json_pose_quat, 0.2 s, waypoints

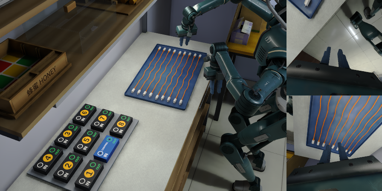R 557 -33 972, 11 -16 -98, 79 61 -1, 24. L 293 322 968, -12 17 -98, -83 -56 0, 24. Base. Camera 185 1468 1882, 29 -70 -65, -92 -39 0
{"right": {"position": [0.557, -0.033, 0.972], "rotation": [0.087, 0.437, 0.894, -0.047], "gripper": 0.024}, "left": {"position": [0.293, 0.322, 0.968], "rotation": [0.046, -0.879, 0.465, 0.093], "gripper": 0.024}, "base": [0.000, 0.000, 0.000]}

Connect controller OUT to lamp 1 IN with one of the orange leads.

{"right": {"position": [0.558, -0.033, 0.972], "rotation": [0.090, 0.440, 0.892, -0.049]}, "left": {"position": [0.290, 0.323, 0.968], "rotation": [0.046, -0.888, 0.448, 0.094]}}
